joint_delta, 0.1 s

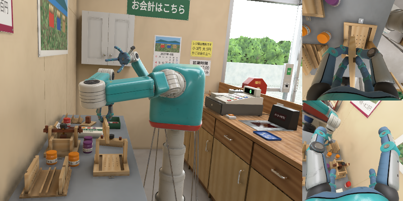R joints 38 53 1 124 114 -55 79, 392 -156 1277, 21 98 -7, 97 -21 -13, 126, tips 0 -73 123, 72 0 123, 0 72 123, -72 0 123. L joints 67 55 -57 129 -93 99 -25, 339 187 998, -1 0 -100, -34 -94 0, 16, tips 0 13 123, 16 0 123, 0 -16 123, -14 0 122. Torso joints 481. Base. Camera -59 1330 1332, 15 -97 -19, -98 -16 6

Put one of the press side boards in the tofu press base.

L474476466497446482459485t501479487i467499475m502533475r530499478 B500500500
